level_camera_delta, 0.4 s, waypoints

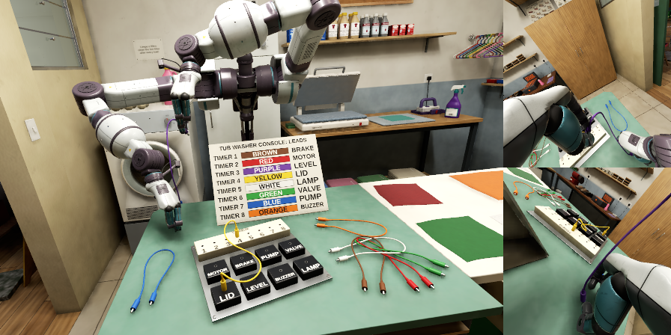R -306 512 826, 0 100 0, 52 0 -86, 17, tips 24 32 133, 26 84 135, 9 54 93. L -224 165 846, -9 100 -2, -11 1 99, 0, tips 21 -44 153, 24 -71 154, 9 -55 79. Base. Camera 536, -2 35 94, 100 7 0

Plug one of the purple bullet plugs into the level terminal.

R449468491505522489501t500500500i500500500m500500500 L500490500t502481493i503518493m500500500 B500500500
